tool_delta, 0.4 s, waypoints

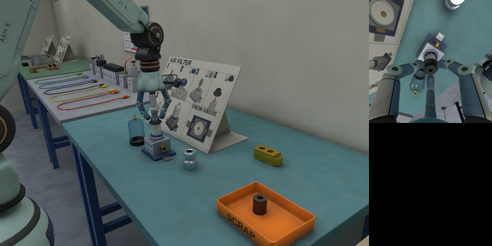R -113 309 894, 0 100 0, -81 0 -58, 34, tips 0 -25 147, 22 12 146, -22 13 146. Base. Camera 439, -2 35 94, 100 6 0

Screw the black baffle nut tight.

R500500500500500518487t500508500i494497500m506497500 B500500500
